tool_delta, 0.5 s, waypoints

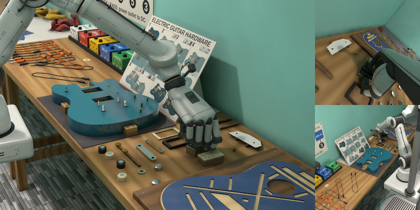R 139 706 1282, 2 100 -1, 68 -2 -73, 20, tips 23 37 155, 24 95 156, 9 62 105, -14 57 93, -30 55 84. Base. Camera 1520, 1 41 91, 100 -2 0

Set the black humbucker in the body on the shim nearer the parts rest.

R500500501501500500482t501510497i501491497m500500491r500500492l501502493 B501500500
